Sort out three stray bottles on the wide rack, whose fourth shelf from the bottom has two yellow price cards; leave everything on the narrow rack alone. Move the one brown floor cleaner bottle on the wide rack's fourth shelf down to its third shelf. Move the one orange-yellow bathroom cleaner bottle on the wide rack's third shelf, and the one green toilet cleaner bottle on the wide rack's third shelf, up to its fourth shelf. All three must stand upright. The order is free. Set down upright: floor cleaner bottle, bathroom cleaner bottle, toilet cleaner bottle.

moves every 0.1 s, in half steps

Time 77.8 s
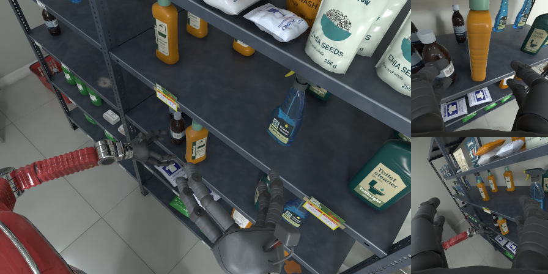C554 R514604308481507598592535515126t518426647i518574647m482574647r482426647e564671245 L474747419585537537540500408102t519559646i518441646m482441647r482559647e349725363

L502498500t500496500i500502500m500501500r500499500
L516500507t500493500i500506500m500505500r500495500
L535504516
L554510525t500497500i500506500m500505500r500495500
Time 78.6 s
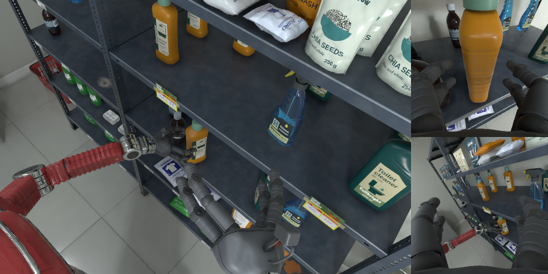C554 R514604309481507598592535515126t518426647i518574647m482574647r482426647e564671245 L495751429585536537540500408088t519552646i518449646m482449647r482552647e369729369

L547504521t500501500i500501500m500501500r500499500
L535502514t500499500m500499500
L523500509
L510498503i500498500
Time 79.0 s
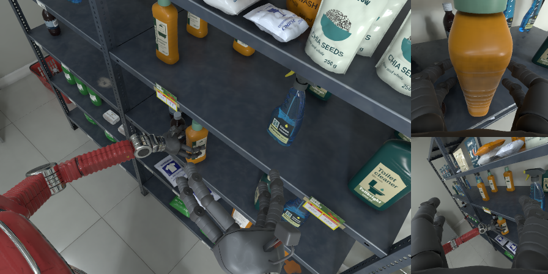C554 R514604309481507598592535515126t518426647i518574647m482574647r482426647e564671245 L502752432585537537540500408085t519551646i518450646m482449647r482551647e379729371

hold
L498498500
hold
Lt500498500i500502500m500502500r500498500
Lt500494500i500506500m500505500r500495500
L500498500t500491500i500509500m500508500r500492500
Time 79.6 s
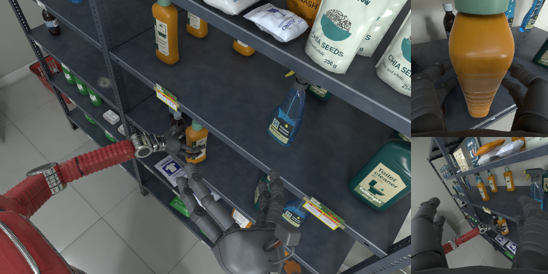C554 R514604309481507598592535515126t518426647i518574647m482574647r482426647e564671245 L502753432585537537540500408078t519547646i518453646m482452647r482548647e379729371

Lt500490500i500511500m500510500r500490500
Lt500493500i500511500m500511500r500489500
L500496498t500495500i500511500m500512500r500488500
Lt500494500i500512500m500512500r500488500
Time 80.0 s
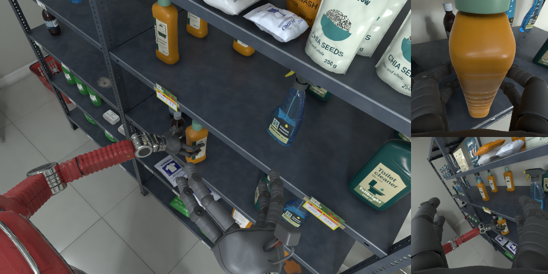C554 R514604309481507598592535515126t518426647i518574647m482574647r482426647e564671245 L502753432585537537540500408057t519538646i518464647m482465647r482536647e380729371

Lt500491500i500499500m500512500r500488500
Lt500490500i500498500m500499500r500500499
Lt500497499i500509498m500508498r500493498
Lt500491498i500523495m500521495r500482496
